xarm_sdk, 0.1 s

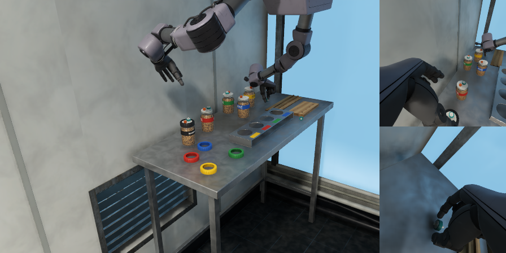R 351 -406 18, -14 -3 -99, -2 -100 3, 16, tips 15 25 125, 22 68 126, 5 43 74, -11 40 66, -27 38 59. L 351 331 321, -32 -38 -87, -77 64 0, 96, tips 15 12 123, 26 -105 124, 5 -106 125, -16 -106 122, -40 -102 103. Base. Camera -602 1303 687, 63 -67 -39, -75 -66 -7
right.set_servo_cartesian([351.2, -406.4, 18.0, 178.2, 7.8, -1.3])
right.set_gripper_position(139)
right.move_thumb(14.9, 24.8, 124.7)
right.move_index(22.3, 67.6, 125.6)
right.move_middle(5.0, 43.2, 74.2)
right.move_ring(-11.3, 40.2, 65.8)
right.move_little(-27.1, 37.8, 59.2)
left.set_servo_cartesian([351.0, 330.8, 320.9, 179.8, -29.9, -129.8])
left.set_gripper_position(850)
left.move_thumb(15.1, 12.0, 123.1)
left.move_index(25.9, -105.4, 124.4)
left.move_middle(5.0, -106.2, 125.3)
left.move_ring(-16.1, -106.3, 121.7)
left.move_little(-39.7, -102.0, 103.2)
base.move(0.0, 0.0, 0.0)

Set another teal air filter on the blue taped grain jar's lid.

right.set_servo_cartesian([351.0, -407.4, 16.5, 178.2, 7.9, -0.8])
right.set_gripper_position(69)
right.move_thumb(14.8, 30.3, 124.7)
right.move_index(21.3, 63.0, 125.6)
right.move_middle(5.0, 43.4, 73.5)
right.move_ring(-11.6, 40.8, 65.2)
right.move_little(-27.2, 38.0, 59.0)
left.set_servo_cartesian([351.2, 330.6, 321.0, 179.8, -29.9, -129.8])
left.move_thumb(15.0, 11.9, 123.1)
base.move(0.0, 0.2, 0.0)
